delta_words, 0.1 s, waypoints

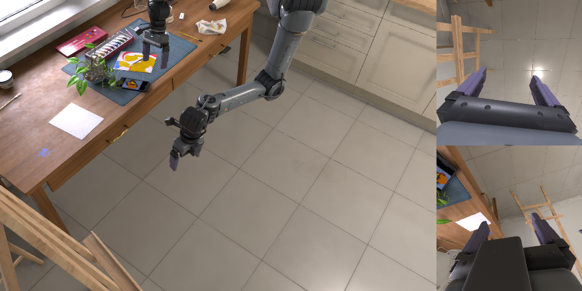R -229 1037 1275, -12 92 -36, 78 -13 -61, 94. L -81 1086 810, -16 99 1, 73 11 68, 94. Base. Camera 1344, 3 78 63, 100 -3 0

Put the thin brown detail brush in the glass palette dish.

R right 0 tipaway 0 L right 0 tipaway 0 B501501507
